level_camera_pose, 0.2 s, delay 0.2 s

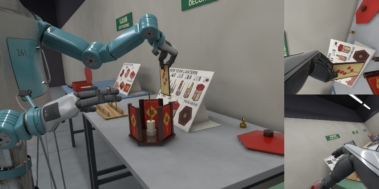R -105 120 545, 76 13 64, 62 -43 -66, 96, tips 15 -12 123, 21 106 124, 4 106 125. L 93 77 1000, -19 79 59, -92 6 -38, 1, tips 16 -38 124, 21 -54 125, 5 -54 126. Base. Camera 385, -1 19 98, 100 7 0
R474530386576513564562457434096t500500500i500500500m500500500 L523519500481579559408506462001t500500500i500500500m500500500 B500500500

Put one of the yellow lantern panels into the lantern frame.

L523522496481579558408506461000t500496499i500502499m500501499
